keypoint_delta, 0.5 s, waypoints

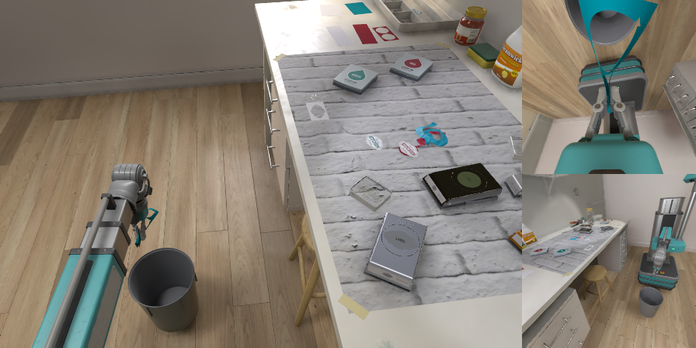R -365 896 625, -2 95 -30, 100 0 -5, 2. Camera 1447, -1 72 70, 100 2 0

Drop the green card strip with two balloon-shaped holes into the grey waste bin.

R500628501504499498495499498
